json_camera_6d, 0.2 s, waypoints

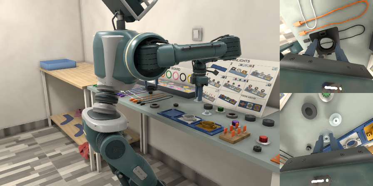R 313 23 1296, 3 96 26, 20 25 -95, 21. L 71 -40 1522, 1 96 26, 99 -5 11, 55. Base. Camera 456, -3 -96 -26
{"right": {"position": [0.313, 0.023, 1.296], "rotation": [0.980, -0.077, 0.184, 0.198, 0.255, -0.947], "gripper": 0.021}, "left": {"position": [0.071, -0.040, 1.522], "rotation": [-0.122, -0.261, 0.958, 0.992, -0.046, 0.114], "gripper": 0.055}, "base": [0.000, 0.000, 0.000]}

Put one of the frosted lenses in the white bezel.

{"right": {"position": [0.354, 0.028, 1.266], "rotation": [0.980, -0.079, 0.182, 0.197, 0.252, -0.948], "gripper": 0.015}, "left": {"position": [0.089, -0.027, 1.475], "rotation": [-0.123, -0.256, 0.959, 0.992, -0.047, 0.115], "gripper": 0.049}, "base": [0.000, 0.000, 0.000]}
